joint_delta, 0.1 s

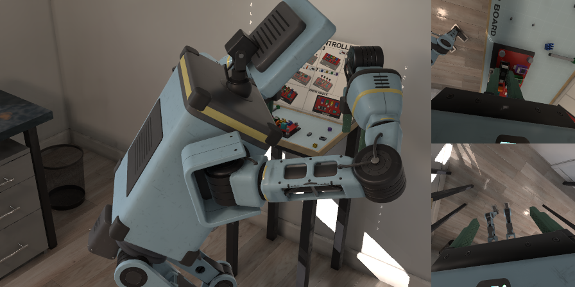R joints 135 31 -65 108 -66 116 -95, 411 -132 1102, 0 0 -100, 0 -100 0, 110. L joints -9 72 48 124 82 -104 156, 329 498 867, 0 1 -100, 71 71 1, 17. Torso joints 351. Base. Camera -87 -1296 1757, 11 87 -48, 99 -12 0

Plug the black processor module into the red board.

L498498498502494503498492 B500500500
